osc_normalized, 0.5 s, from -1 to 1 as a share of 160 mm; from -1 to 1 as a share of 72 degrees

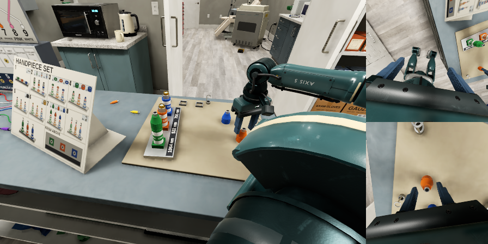R 242 -545 70, 0 0 -100, 46 89 0, 48. L 352 7 401, 0 0 -100, 0 -100 0, 110. Base. Head -47 38. Camera 88 -63 455, 54 -58 -62, -73 -68 0

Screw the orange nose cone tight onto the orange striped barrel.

[-0.001, 0.002, -0.241, 0.000, 0.000, 0.000, 0.56, 0.000, 0.000, 0.000, 0.000, 0.000, 0.000, -1.00, 0.000, 0.000, 0.000, 0.000, 0.000]
